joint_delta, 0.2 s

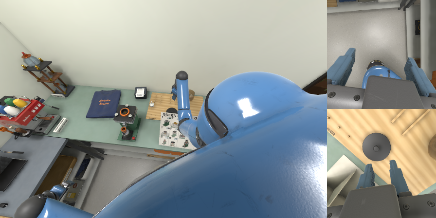R joints 35 23 95 6 -112 -45, 494 -486 1025, 13 2 -99, 20 -98 1, 31. L joints 30 -11 129 0 -98 0, 375 387 993, 29 18 -94, 50 -87 -1, 94. Torso joints 787. Base. Head -38 55. Camera 87 -44 1702, 45 -35 -82, -62 -79 0

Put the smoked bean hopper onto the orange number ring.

R538555399481524408500 L500500500499500500500 B500500500
